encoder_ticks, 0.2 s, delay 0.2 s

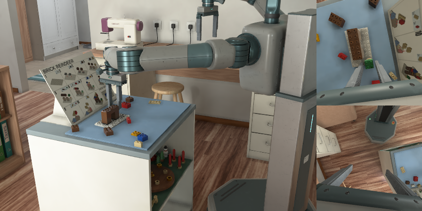R joints 117 33 -89 110 -63 97 -102, 507 -127 330, 0 0 -100, 0 100 0, 128. L joints 92 64 -100 94 90 -82 -44, 597 474 60, 0 0 -100, 96 27 1, 44. Torso joints 590. Camera -719 1439 685, 67 -65 -36, -70 -72 -2
3379,2427,1032,3295,1326,3149,888,128,3100,2776,908,3118,3073,1119,1544,44,590

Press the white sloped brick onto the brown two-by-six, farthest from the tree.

3379,2427,1032,3294,1326,3149,887,128,3123,2759,926,3106,3090,1082,1369,41,590
